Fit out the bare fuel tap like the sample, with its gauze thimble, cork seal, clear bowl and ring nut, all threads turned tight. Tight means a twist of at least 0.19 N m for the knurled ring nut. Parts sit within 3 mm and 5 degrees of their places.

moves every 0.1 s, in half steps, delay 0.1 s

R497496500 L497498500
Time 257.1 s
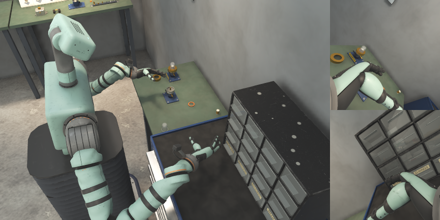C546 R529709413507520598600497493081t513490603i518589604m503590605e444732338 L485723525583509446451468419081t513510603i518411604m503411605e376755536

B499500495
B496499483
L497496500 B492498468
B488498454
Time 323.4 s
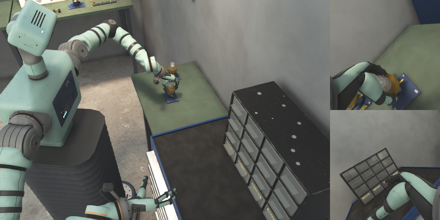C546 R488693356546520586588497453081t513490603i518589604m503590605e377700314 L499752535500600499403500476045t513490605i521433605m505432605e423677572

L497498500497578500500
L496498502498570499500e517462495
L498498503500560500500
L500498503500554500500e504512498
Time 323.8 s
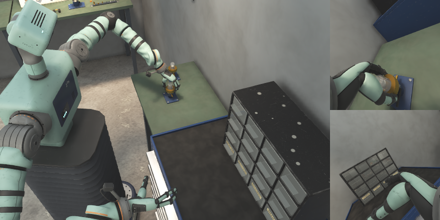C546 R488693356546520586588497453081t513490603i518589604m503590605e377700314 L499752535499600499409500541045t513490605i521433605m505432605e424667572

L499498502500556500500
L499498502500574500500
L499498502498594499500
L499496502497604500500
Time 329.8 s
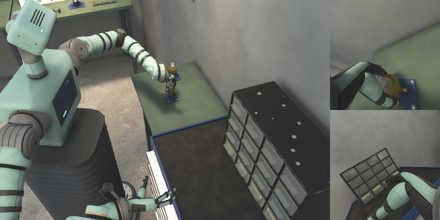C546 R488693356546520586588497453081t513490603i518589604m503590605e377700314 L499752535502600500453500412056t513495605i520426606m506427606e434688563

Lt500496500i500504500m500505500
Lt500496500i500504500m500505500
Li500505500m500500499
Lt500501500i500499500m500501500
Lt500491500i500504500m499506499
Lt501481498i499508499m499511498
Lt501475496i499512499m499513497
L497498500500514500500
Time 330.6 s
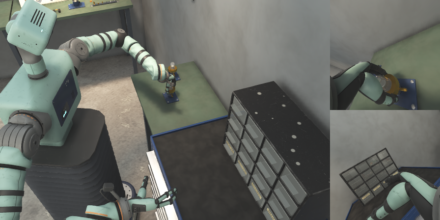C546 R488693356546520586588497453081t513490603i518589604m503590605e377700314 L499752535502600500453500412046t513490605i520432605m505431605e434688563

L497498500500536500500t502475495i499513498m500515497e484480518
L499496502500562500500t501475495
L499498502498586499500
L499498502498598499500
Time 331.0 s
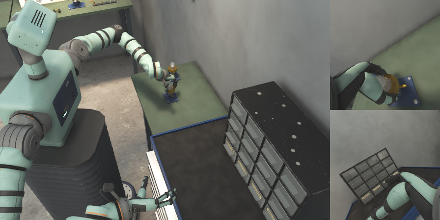C546 R488693356546520586588497453081t513490603i518589604m503590605e377700314 L499752535501600499419500441045t513491605i520433605m505432606e428682569

L497498500500602500500
L497498500500598500500
L497498500497588500500e492452507
L497498500497580500500
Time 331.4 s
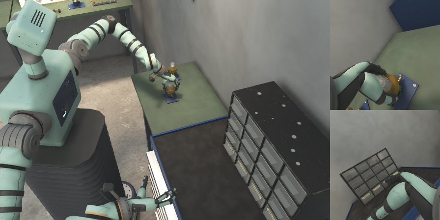C546 R488693356546520586588497453081t513490603i518589604m503590605e377700314 L499752535499600499401500510045t513490605i520433605m505432606e422671573

L497498500498568499500
L498498503498556499500
L499498502500550500500
L499498502502554501500
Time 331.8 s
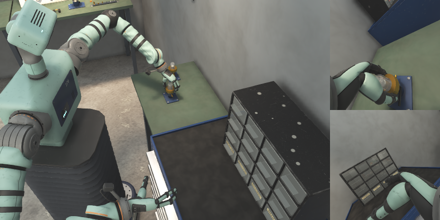C546 R488693356546520586588497453081t513490603i518589604m503590605e377700314 L499752535499600499415500553045t514490605i520433605m505432606e425667572

L499498502500574500500
L499498502498594499500t499475494
L499496502498602499500
L500496500498604499500
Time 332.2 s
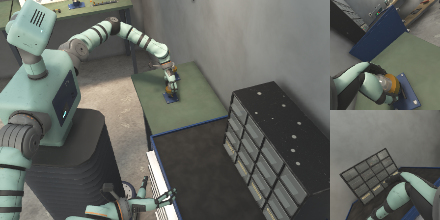C546 R488693356546520586588497453081t513490603i518589604m503590605e377700314 L499752535499600500456500590045t515490605i520432605m505432606e427675570

L500496500500602500500
L500496500500602500500t497475495m500514496
L500496500502604501500
L500496500503604500500
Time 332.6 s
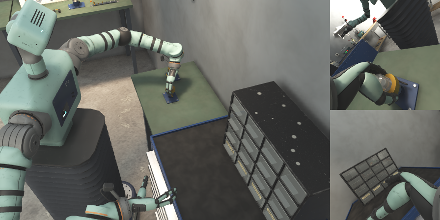C546 R488693356546520586588497453081t513490603i518589604m503590605e377700314 L499752535499600500540501592045t514490604i520432605m506432606e444686557

L500496500503602500500
L500496500503602500500
L500496500503604500500e540498455
L500496500503600500500
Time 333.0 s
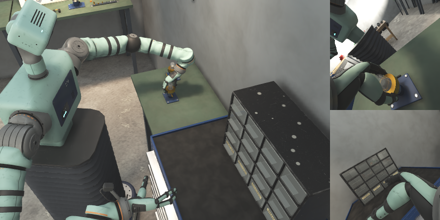C546 R488693356546520586588497453081t513490603i518589604m503590605e377700314 L499752536500600501593500537045t514490604i520432605m506432606e454687547

L500496500502582501500
L500496500502564501500
L500496500501556498500e504498498
L500496500501552498500t495476495
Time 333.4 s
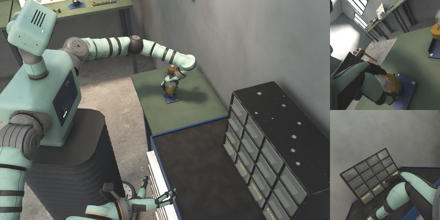C546 R488693356546520586588497453081t513490603i518589604m503590605e377700314 L499752535500600501599500486045t516490604i520432605m505432605e455687545

L500496500503550500500
L502496501503550500500
L502496501501548498500t491476495m501513497
L502496501501542498500e495496506
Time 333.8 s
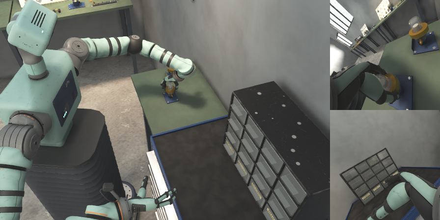C546 R488693356546520586588497453081t513490603i518589604m503590605e377700314 L499752535500600501590500457045t520489604i519431605m504432605e455687545

L500496503501526498500t486476495
hold
hold
Lt493477495m501512497
Lt496489499i501507500m501506499
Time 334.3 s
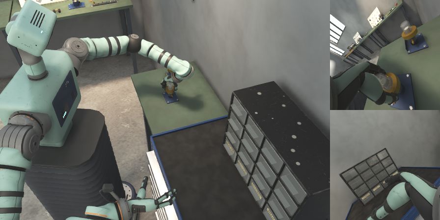C546 R488693356546519586588497453081t513490603i518589604m503590605e377700314 L499752535500600500584500445045t515490605i518430605m504433605e454687547

Lt501500500i500499500m501500500
Lt500501500m500499500
Lt500501500i500498500m500498500
Lt500502500i500498500m500499500
Lt500503500i500497500m501498500
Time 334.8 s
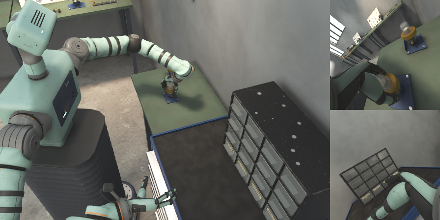C546 R488693356546520586588497453081t513490603i518589604m503590605e377700314 L499752535501600501583500444050t515492605i519428605m503430606e454687547

Lt499509500i500492500m501492500
Lt498507500i501494500m502491499
Li501498500m501494500
hold
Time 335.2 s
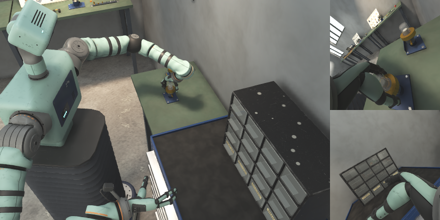C546 R488693356546520586588497453081t513490603i518589604m503590605e377700314 L499752535501600501582500443064t514499605i519421605m505422605e454687547

L497494500t499500500m500501500
L497488500
L499472502500496500500
L500456500500490500500
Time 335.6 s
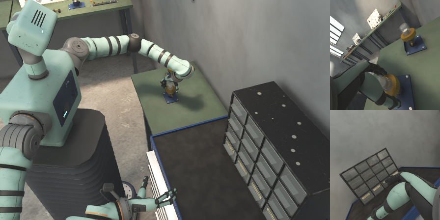C546 R488693356546520586588497453081t513490603i518589604m503590605e377700314 L499751535501600501582500443064t513499605i520423605m505422605e454686547

L496442499500482500500e511444506
L491430498500474500500e509432507
L482424496500470500500e501426511
L469420494500466500500e491426518
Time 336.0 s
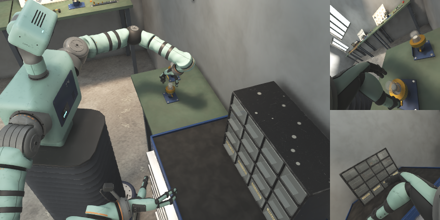C546 R488693356546520586588497453081t513490603i518589604m503590605e377700314 L499740535501600502589500455064t513499605i520423605m505422605e455675549

L459422491499466502500e484432520
L456430488499470502500e481436518
L462444490500478503500e484428508
Re503498500 L472464493500486503500e497414485
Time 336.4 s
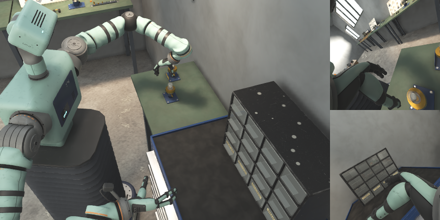C546 R488693356546520586588497453081t513490603i518589604m503590605e376700314 L490722533501600502598499479064t513499605i520423605m505422605e450655554

L486480499500490500500e502426478
Le504466485
hold
hold
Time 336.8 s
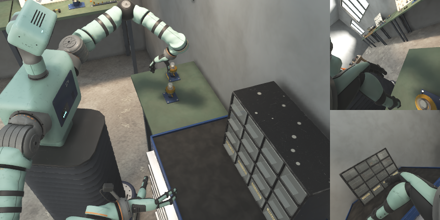C546 R488693356546520586588497453081t513490603i518589604m503590605e377699314 L488719532501600502599500485064t513499605i520423605m505422605e450645551

hold
hold
hold
hold
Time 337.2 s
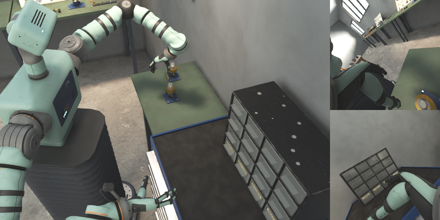C546 R488693356546520586588497453081t513490603i518589604m503590605e377699314 L488719532501600502599500485064t513499605i520423605m505422605e450645551

hold
hold
hold
hold
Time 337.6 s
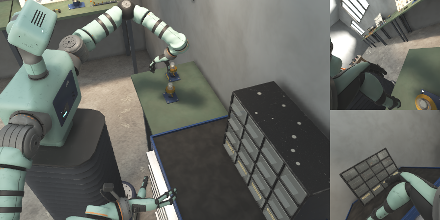C546 R488693356546520586588497453081t513490603i518589604m503590605e377699314 L488719532501600502599500485064t513499605i520423605m505422605e450645551

hold
hold
hold
hold
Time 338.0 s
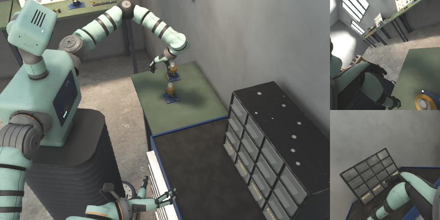C546 R488693356546520586588497453081t513490603i518589604m503590605e377699314 L488719532501600502599500485064t513499605i520423605m505422605e450645551

done
